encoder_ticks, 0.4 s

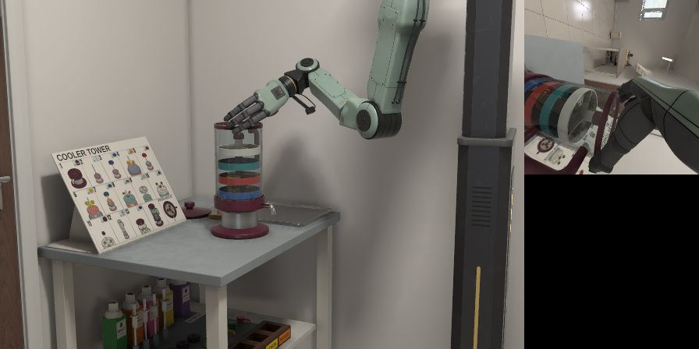R joints 38 10 106 65 -100 -134, 575 -118 320, 82 12 -57, -14 99 -1, 115, tips 20 -21 143, 27 132 146, 5 132 148, -16 125 146. Torso joints 833. Camera -238 1842 548, 35 -92 -17, -93 -36 -1
2481,2157,3257,2784,905,524,115,20,-21,143,27,132,146,5,132,148,-16,125,146,833

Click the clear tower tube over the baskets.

2482,2162,3254,2784,901,528,115,18,-5,146,26,110,151,6,118,150,-16,125,146,832
